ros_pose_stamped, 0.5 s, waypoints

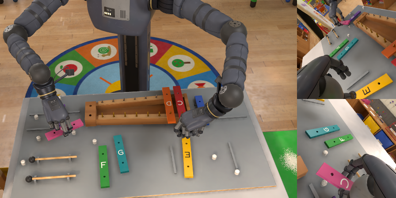R 627 -32 71, 0 -1 -100, 66 75 -1, 25, tips 15 27 124, 23 67 125, 6 67 125, -10 41 58, -21 40 53. L 579 423 140, 0 0 -100, -27 96 0, 35, tips 16 -22 124, 23 -72 126, 6 -72 125, -10 -40 66, -21 -39 60. Camera 1389 499 1104, -68 -19 -71, -28 96 1
right_pose: {position: {x: 0.6266, y: -0.0321, z: 0.0707}, orientation: {x: -0.354, y: -0.935, z: 0.004, w: 0.000}}
right_gripper: {position: 0.0248}
right_thumb: {thumb_x: 0.0147, thumb_y: 0.0272, thumb_z: 0.1239}
right_index: {index_x: 0.0233, index_y: 0.0670, index_z: 0.1249}
right_middle: {middle_x: 0.0059, middle_y: 0.0670, middle_z: 0.1252}
right_ring: {ring_x: -0.0095, ring_y: 0.0405, ring_z: 0.0580}
right_little: {little_x: -0.0213, little_y: 0.0399, little_z: 0.0527}
left_pose: {position: {x: 0.5793, y: 0.4232, z: 0.1403}, orientation: {x: 0.134, y: -0.991, z: 0.000, w: 0.002}}
left_gripper: {position: 0.0349}
left_thumb: {thumb_x: 0.0155, thumb_y: -0.0218, thumb_z: 0.1245}
left_index: {index_x: 0.0233, index_y: -0.0717, index_z: 0.1258}
left_middle: {middle_x: 0.0065, middle_y: -0.0717, middle_z: 0.1247}
left_ring: {ring_x: -0.0095, ring_y: -0.0397, ring_z: 0.0656}
left_little: {little_x: -0.0210, little_y: -0.0394, little_z: 0.0595}

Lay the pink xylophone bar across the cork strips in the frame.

right_pose: {position: {x: 0.5175, y: 0.0368, z: 0.0959}, orientation: {x: 0.046, y: -0.999, z: -0.002, w: 0.002}}
right_gripper: {position: 0.0098}
right_thumb: {thumb_x: 0.0168, thumb_y: 0.0478, thumb_z: 0.1176}
right_index: {index_x: 0.0224, index_y: 0.0581, index_z: 0.1224}
right_middle: {middle_x: 0.0054, middle_y: 0.0578, middle_z: 0.1213}
right_ring: {ring_x: -0.0100, ring_y: 0.0414, ring_z: 0.0567}
right_little: {little_x: -0.0213, little_y: 0.0408, little_z: 0.0518}
left_pose: {position: {x: 0.5794, y: 0.4234, z: 0.1401}, orientation: {x: 0.134, y: -0.991, z: 0.000, w: 0.002}}
left_gripper: {position: 0.0344}
left_thumb: {thumb_x: 0.0154, thumb_y: -0.0215, thumb_z: 0.1245}
left_index: {index_x: 0.0233, index_y: -0.0718, index_z: 0.1258}
left_middle: {middle_x: 0.0065, middle_y: -0.0713, middle_z: 0.1247}
left_ring: {ring_x: -0.0097, ring_y: -0.0401, ring_z: 0.0650}
left_little: {little_x: -0.0213, little_y: -0.0391, little_z: 0.0589}
